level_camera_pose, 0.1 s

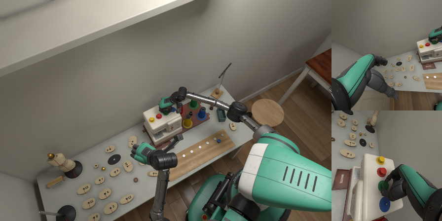R -47 1255 677, 2 100 0, -100 2 4, 11, tips 16 28 124, 15 63 125, 7 45 62, -10 43 56, -22 41 51. L -101 890 269, 0 100 0, 79 0 -61, 96, tips 15 12 123, 21 -106 124, 4 -106 125, -13 -107 122, -28 -104 102. Base. Camera 1507, -3 88 48, 100 4 0
R488814419502600500400502504011t500500500i500500500m500500500r500500500l500500500 L475722317500600500579500439096t500500500i500500500m500500500r500500500l500500500 B500500500

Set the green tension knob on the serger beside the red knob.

R488814419501600499400502504000t501510498i501491498
